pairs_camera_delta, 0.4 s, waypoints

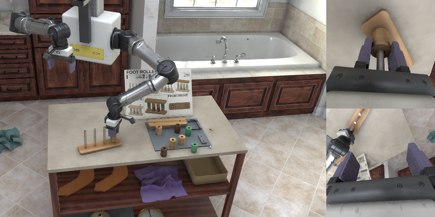R -474 -194 1722, -9 84 54, -97 -19 13, 94. L -265 129 1975, -9 84 54, -29 50 -82, 33. Base. Camera 1281, 9 -84 -54

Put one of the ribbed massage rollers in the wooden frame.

R: position x=+0 y=+0 z=+0 | L: position x=+0 y=+0 z=+0 rotation rx=+0.1 ry=-0.1 rz=+0.1 grip=+15 | base forward=+0 left=+0 turn_left=+0.0
